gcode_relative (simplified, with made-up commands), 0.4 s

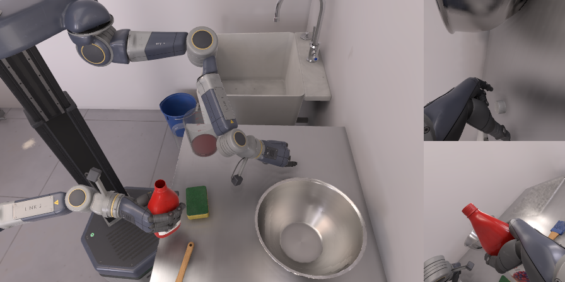R 541 134 166, 20 96 -21, 98 -19 7, 20, tips 18 26 124, 20 68 124, 3 53 128, -13 58 120, -27 66 109. L 552 506 22, -28 54 -79, -86 -50 -3, 66, tips 15 8 124, 15 -102 125, 6 -43 74, -10 -40 66, -21 -39 60. Camera 906 17 793, -55 37 -75, 62 78 -8

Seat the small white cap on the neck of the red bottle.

T1 G91 G1 X0.0 Y0.0 Z0.0 A0.0 B0.0 C0.0 S5.0
T2 G91 G1 X-0.3 Y1.0 Z10.9 A-12.1 B-7.7 C7.9 S66.5
